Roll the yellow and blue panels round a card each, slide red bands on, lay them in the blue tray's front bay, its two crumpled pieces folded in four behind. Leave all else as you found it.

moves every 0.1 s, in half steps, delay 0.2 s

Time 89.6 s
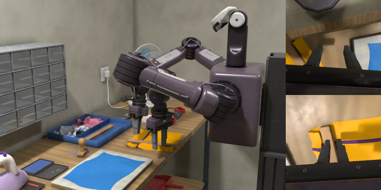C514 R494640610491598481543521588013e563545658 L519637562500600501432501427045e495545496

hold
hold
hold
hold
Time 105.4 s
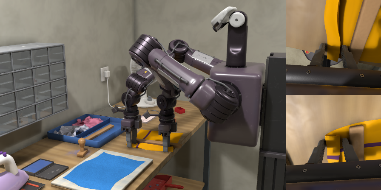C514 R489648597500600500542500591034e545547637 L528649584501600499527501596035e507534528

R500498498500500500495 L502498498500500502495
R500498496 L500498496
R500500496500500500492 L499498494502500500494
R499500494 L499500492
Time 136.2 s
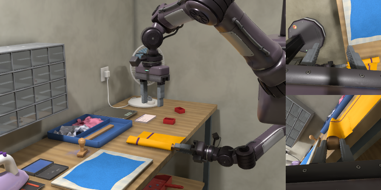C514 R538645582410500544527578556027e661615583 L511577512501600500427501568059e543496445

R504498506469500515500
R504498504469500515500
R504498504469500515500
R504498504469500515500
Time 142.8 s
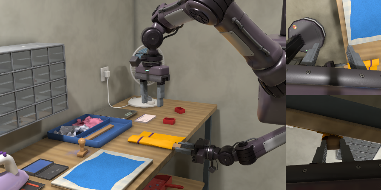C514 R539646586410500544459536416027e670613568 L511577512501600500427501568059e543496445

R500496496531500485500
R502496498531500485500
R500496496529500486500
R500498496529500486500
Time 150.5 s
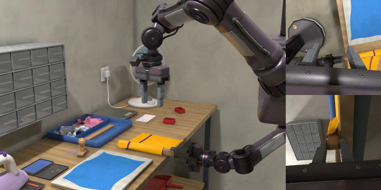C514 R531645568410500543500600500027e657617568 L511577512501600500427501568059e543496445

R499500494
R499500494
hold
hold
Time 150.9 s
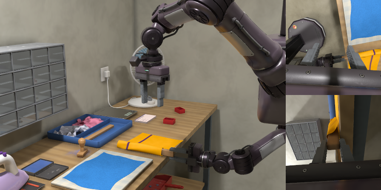C514 R530645567410500543500600499027e656618567 L511577512501600500427501568059e543496445

hold
hold
hold
R502502502
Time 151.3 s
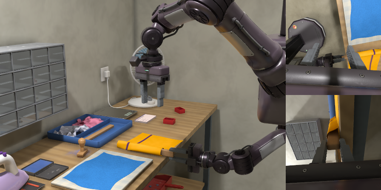C514 R530645567410501543500600499027e656618567 L511577512501600500427501568059e543496445

hold
hold
R502500502
hold
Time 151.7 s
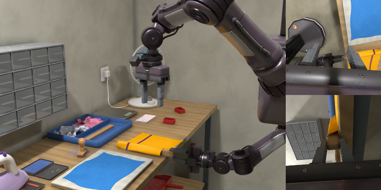C514 R530645567410500543500600500027e656618567 L511577512501600500427501568059e543496445

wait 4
R500500498500502498500
hold
R498500498498502500500
R496500498498502500500
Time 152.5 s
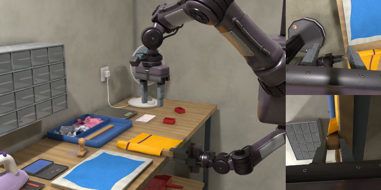C514 R530646567410500544500600500027e655618566 L511577512501600500427501568059e543496445

R496500496500504498500
R498500496
R498500496500502500500
R498500498
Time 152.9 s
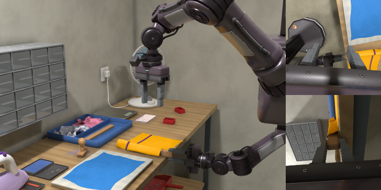C514 R529646566411500546500600500027e654618564 L511577512501600500427501568059e543496445

R500498500
hold
hold
R502500500500502500500
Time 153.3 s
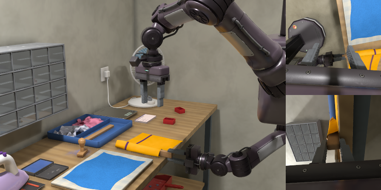C514 R528646565411500547500600500027e653618563 L511577512501600500427501568059e543496445

hold
hold
R502498502
hold
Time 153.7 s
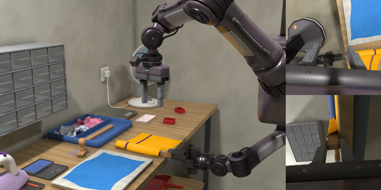C514 R528646565412500547500600500027e653618562 L511577512501600500427501568059e543496445

hold
hold
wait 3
R502498502490500505500
R502498504479500510500
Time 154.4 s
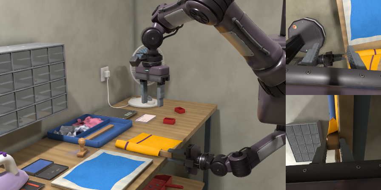C514 R528646565412500547500600500027e653618562 L511577512501600500427501568059e543496445

R502498504471500514500
R504498504469500517500
R504498504469500517500e504500498
R504498504469500515500
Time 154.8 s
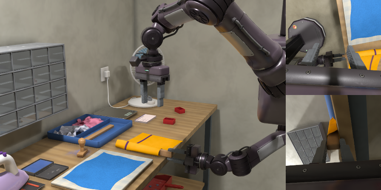C514 R529645566412500547490598481027e654617561 L511577512501600500427501568059e543496445

R502498504471500514500
R502500504471500516500
R504500502469500517500
R504500502469500517500
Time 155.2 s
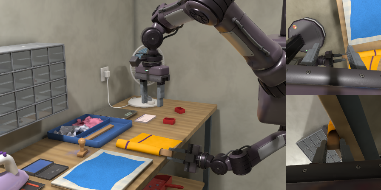C514 R529645567412500547478589460027e655617560 L511577512501600500427501568059e543496445

R504500504469500517500
R504500504469500515500
R504500506471500514500
R502500504471500516500
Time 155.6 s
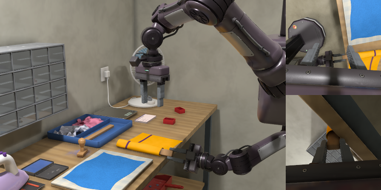C514 R529645567412500547468574440027e657617557 L511577512501600500427501568059e543496445

R502500506469500517500
R504500506469500517500
R506500505469500517500
R504500504471500516500
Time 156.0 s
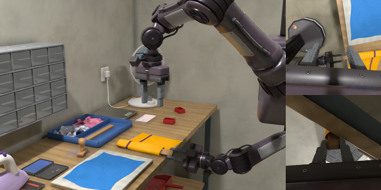C514 R530646568412500547460554426027e658616555 L511577512501600500427501568059e543496445

R504500506471500516500
R504502506471500516500
R504502506469500517500
R504500506469500517500
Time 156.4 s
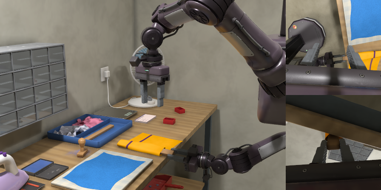C514 R530646569412500547455530416027e659615553 L511577512501600500427501568059e543496445

R504500504471500516500
R504500506471500516500
R504500504479500512500
R502500502490500505500
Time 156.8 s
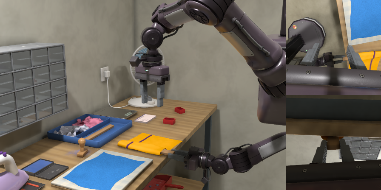C514 R531647570412500547453505412027e660614550 L511577512501600500427501568059e543496445

hold
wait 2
R502500502
R502502502500500500519
hold
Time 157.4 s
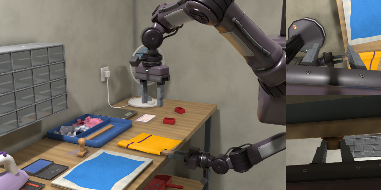C514 R531647570412500547453500412027e661614550 L511577512501600500427501568059e543496445

hold
hold
hold
hold
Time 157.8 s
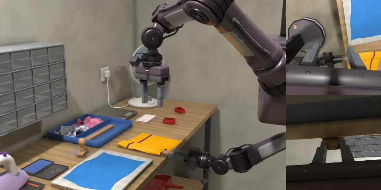C514 R531647570412500547453500412031e660614550 L511577512501600500427501568059e543496445

R502498500506500498500
R504498500539500481500
R502500502573500460500
R502500502586500453500
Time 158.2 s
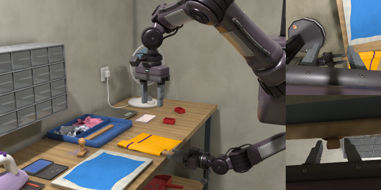C514 R531647570412500547453506412046e660614551 L511577512501600500427501568059e543496445

R502498500590500450500
R502500500590500450500
R502500500590500450500
R502498502590500450500
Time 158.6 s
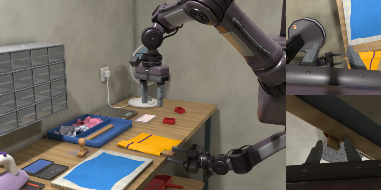C514 R531647570412501547468573439046e658617560 L511577512501600500427501568059e543496445

R502498502590498450500
R502500502590498452500
R502500500590500452500
R502498500590500450500
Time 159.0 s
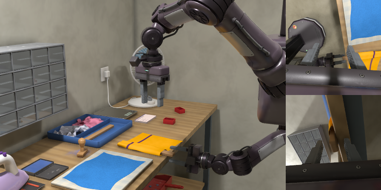C514 R531647570412501547502600502046e655618568 L511577512501600500427501568059e543496445

R502498500590500450500
R502498500590500452500
R502498502590500452500
R502498502590500450500
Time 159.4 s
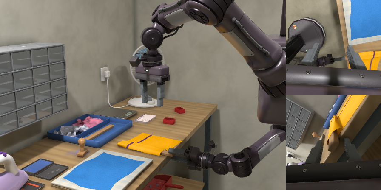C514 R531647570412501547535569564046e650619573 L511577512501600500427501568059e543496445

R502500500584500453500
R502500500552500472500
R502498500519500490500
hold
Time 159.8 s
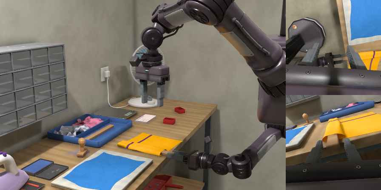C514 R531647570412501548548504588046e647619577 L511577512501600500427501568059e543496445

hold
R502500500498500502493
hold
hold
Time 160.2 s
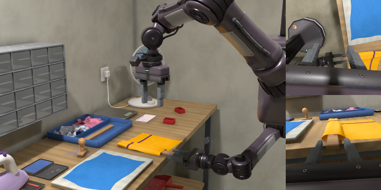C514 R531647570412501548548500588046e647619577 L511577512501600500427501568059e543496445

hold
hold
R502498500500500500493
hold
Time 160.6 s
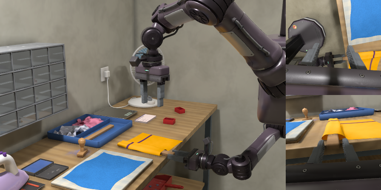C514 R531647570412500548548501588039e647619577 L511577512501600500427501568059e543496445

R502498502500498500493
hold
R502498500500500500493
hold
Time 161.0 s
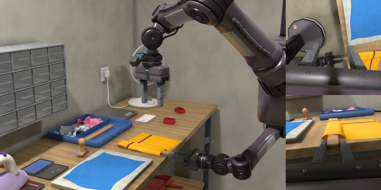C514 R531647570412501547547500588028e647619578 L511577512501600500427501568059e543496445

hold
hold
hold
L502504506500504500503
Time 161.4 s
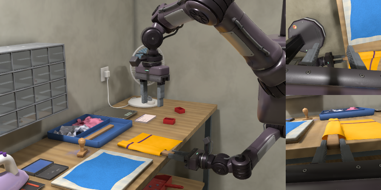C514 R531647570412501547547500588027e647619577 L511577512501600500427501568059e543496445

L503510512500508500505
L504518524500514502500
L503526534500520502508
L504534544500526502500
R502496500 L502540550500532504503
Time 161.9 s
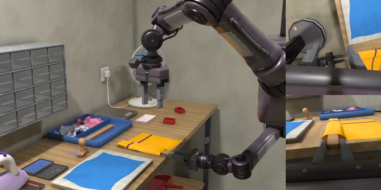C514 R531647570412501547547500588027e647619577 L511580515500600500433500574067e541497449

L502542552500534504500
R502496500 L502542552500532502503
R502496500500502500500 L504542550500532502500
L504542550500532504504e491510555
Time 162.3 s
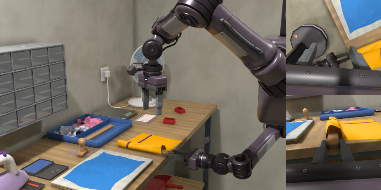C514 R531647570412501547547500588027e647619577 L511589526499600500452500588073e537499460

R500496498 L502542550500532504500e493510557
L502542552500534504503
R500498498500502502500 L502542552500534502500
R502498496 L502542550500532502503
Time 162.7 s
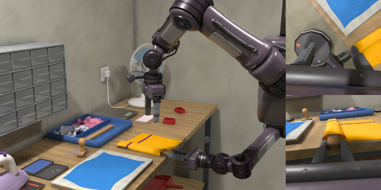C514 R530646570412501548548500588027e646619577 L511599537497600500475499597080e535502472

L502542550502532504500
R500498496500502500500 L502542550502532504503
R500498496 L504542552500532502500e494538553
R500496496500502500500 L502542552500532502504e496542552
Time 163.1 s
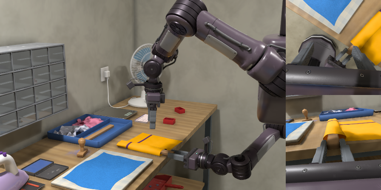C514 R530646569413501549549501587027e646619575 L511609549495600501501499600086e534507484

L502542550500532504500e502536552
R500498496500502502500 L502542550500534504503e502538550
L504540550500534504500e502544548
R500498496 L502542550502532504503e502552546
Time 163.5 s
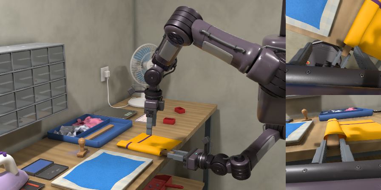C514 R530646569414501550550501586027e645619574 L511618560494600502525499597093e534515495

L500546550502530502500e506554546
R502498498500502500500 L500550548500526502500e508562546
R502498498 L496558545500516502500e508580544
L491568539e512594543
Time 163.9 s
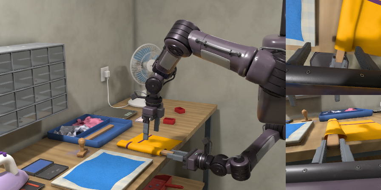C514 R530646568414500551551501586027e644619573 L510628572493600504548500588096e535527505

R500498498e492500503 L492568527e515588535
L495560514e516574525
L498542504e511550513
R502498496 L502524500e507532507
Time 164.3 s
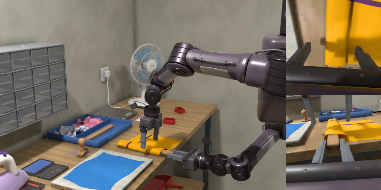C514 R529646568414500552552501586027e644619573 L509643580493600504552500585096e538545512

L502510498
hold
hold
hold
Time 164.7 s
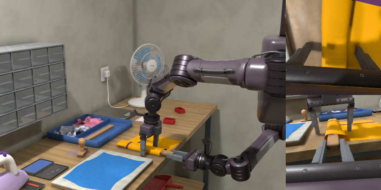C514 R530646568414500552552501586027e644619573 L509648580493600505552500585096e539549513

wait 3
R500496496 L502498496
hold
R502498498
hold
hold
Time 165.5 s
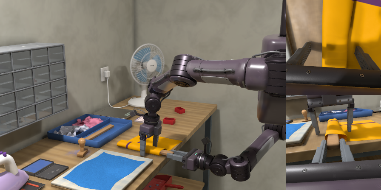C514 R529646567414500552552501586027e644619573 L508648580493600505552500586096e538548513

L502498498
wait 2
R502500502
R504500504502498500500 L504498500500498500503
R504500506500496500500 L504498502
R505502508500496500500 L504498502500498500504
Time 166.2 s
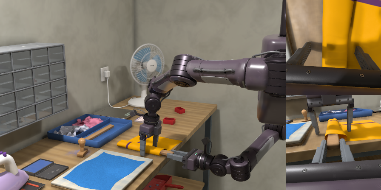C514 R530646568414500552552501586027e644619573 L508648580493600505552500586096e539549513

R507502507500496500500 L504498502
R507500507500496500500 L504498502500498500500
R505498508 L504498500
R505500508500498500500 L504498500500498500504
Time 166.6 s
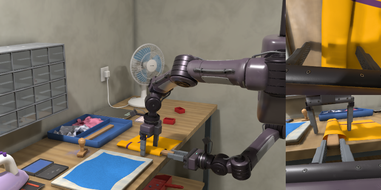C514 R531646570413501549549501587027e646619577 L509648581493600504550500586100e540549514

R507498507 L504498502
R507498507502498500500 L504498502500498500500
R505498508502496500500 L504498502500496500500
R505498508 L502498502500496500503
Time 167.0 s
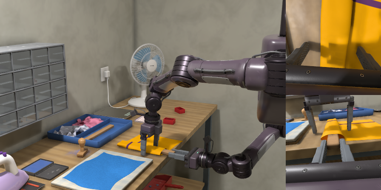C514 R532647572412501547547501588027e648619580 L509648582493600504549500587104e540549515

R505500508500498502500 L502498502
R507500507 L504498502500498502500
R507500507
R505500508 L504496502502498500503
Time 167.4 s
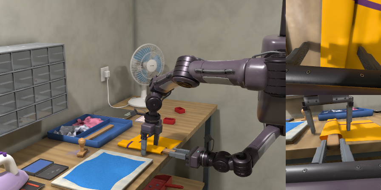C514 R532647574411500546546500589027e649618582 L510648583493600504547500588107e542550516

R505500508
R504498506 L502498500500498500500
R504498504
R502498500500500500500 L504498498
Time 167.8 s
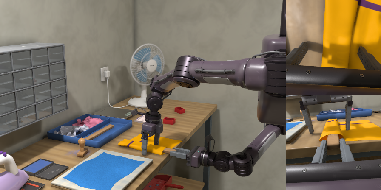C514 R533647576411500546546500589027e650618584 L510648584492600504546500589110e542550517

R502498498
hold
hold
hold
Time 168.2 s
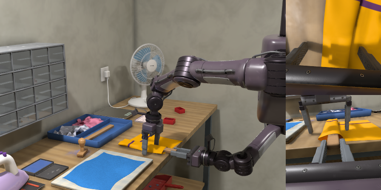C514 R534647576411500546546500589027e650617584 L510648584492600504545500589110e542550517

L502498498500500500488
L502498500500502500475
R500496498 L504500500
L504500500500502500463
R502496498 L504500500
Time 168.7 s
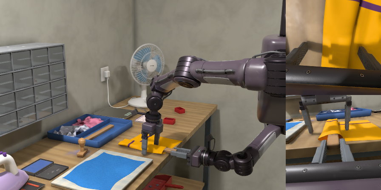C514 R534647576411500546546500589027e650617584 L510648584492600504546500589100e543550517

R502496498 L504498500502502500474
L504498500
R500496496 L504498500500502500500
hold
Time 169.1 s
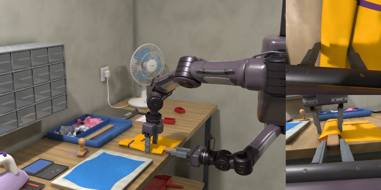C514 R534646576411500545545500589027e650617584 L511648585492600505547500588060e543550517

L502498498500500500497
R500498496 L499498494
R499498492 L499498492500500500496
R497498490
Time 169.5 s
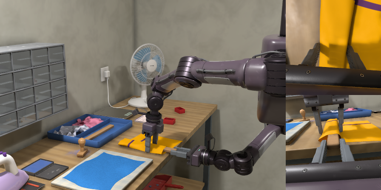C514 R533646576411500546546500589027e650617584 L511648585493600504548500588057e543551518

R497498492500502502500 L501498494500500500497
R497498492 L501498494
R497498492 L499498494500500502496
R497498492 L499498494
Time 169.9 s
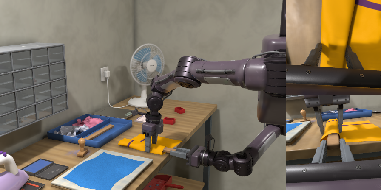C514 R533646574411500546546501589027e649618582 L511648584493600504548500588050e543550517

R499500490500502500500 L501498494502500500497
R499500490 L499498494
R497498490 L499498492500500500497
R497498492 L499498492
